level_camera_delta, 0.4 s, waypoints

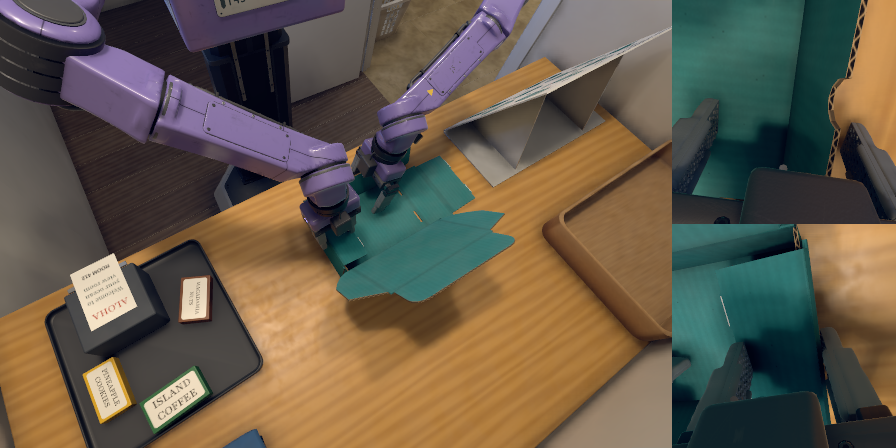R 43 649 284, 15 99 -5, -85 10 -52, 53. L 118 697 414, -17 98 -12, -46 3 89, 94. Base. Camera 713, 6 90 42, 100 -7 0

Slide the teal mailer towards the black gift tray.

R501501499500500500491 L501501498 B500500500
